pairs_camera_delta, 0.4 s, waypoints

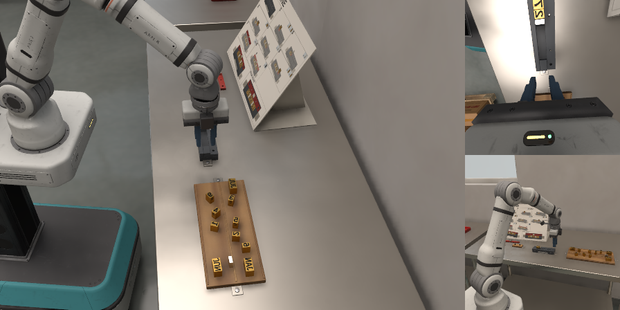R -70 -37 1289, -3 71 70, 99 -8 13, 26. Base. Camera 955, 3 -72 -70

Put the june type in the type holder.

position x=+17 y=+103 z=-109 rotation rx=-0.3 ry=+0.0 rz=+0.0 | base forward=+0 left=+0 turn_left=+0.0
